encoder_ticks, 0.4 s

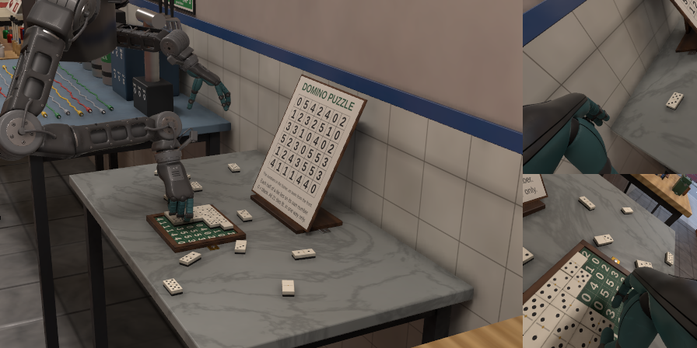R joints -20 39 -24 126 2 -92 99, 302 -266 37, -11 23 -97, 49 -83 -26, 19, tips 17 23 106, 17 71 108, 6 44 69, -10 41 62. L joints -58 42 24 144 26 -53 26, 295 352 155, 0 0 -100, -100 0 0, 96, tips 15 12 123, 21 -106 124, 4 -106 125, -13 -107 122. Torso joints 425. Camera 586 -1941 755, -5 94 -34, 100 6 2
1826,2494,1772,3483,2072,1005,3175,19,17,23,106,17,71,108,6,44,69,-10,41,62,1391,2521,2321,3685,2348,1444,2349,96,15,12,123,21,-106,124,4,-106,125,-13,-107,122,425

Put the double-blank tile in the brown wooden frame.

1881,2584,1825,3422,2172,1114,3014,19,16,24,106,16,71,108,6,43,74,-10,40,65,1390,2521,2321,3685,2348,1444,2349,96,15,12,123,21,-106,124,4,-106,125,-13,-107,122,425
